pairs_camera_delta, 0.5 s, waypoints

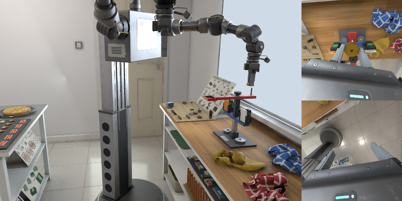R 50 -184 958, -1 97 26, -3 26 -97, 110. L 581 -101 1466, -1 97 26, -11 26 -96, 43. Base. Camera 629, 0 -97 -26

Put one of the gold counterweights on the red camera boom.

R: position x=+0 y=+0 z=+0 | L: position x=+9 y=+11 z=+1 rotation rx=+0.2 ry=-0.3 rz=+0.0 grip=-10
